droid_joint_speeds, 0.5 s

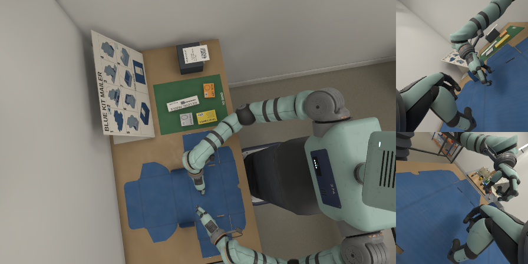R joints 44 18 -28 75 94 -95 -26, 493 -46 23, 0 0 -100, 1 100 0, 25, tips 14 13 90, 13 66 91, 5 36 62. L joints 28 27 -22 100 78 -61 -14, 510 69 89, 26 -34 -90, -46 78 -42, 25, tips 13 -13 91, 14 -66 92, 5 -37 62. Torso joints 313. Base. Camera 516 -92 1209, -5 -15 -99, -98 18 2

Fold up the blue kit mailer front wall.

[-0.04, -0.08, 0.00, -0.18, -0.10, 0.12, -0.19, 0.69, 0.000, 0.000, 0.000, 0.000, 0.000, 0.000, 0.000, 0.000, 0.000, -0.62, -0.40, -0.08, 0.73, -1.20, -0.30, 0.97, 0.68, 0.000, 0.000, 0.000, 0.000, 0.000, 0.000, 0.000, 0.000, 0.000, -0.001, 0.000, 0.000, 0.000]
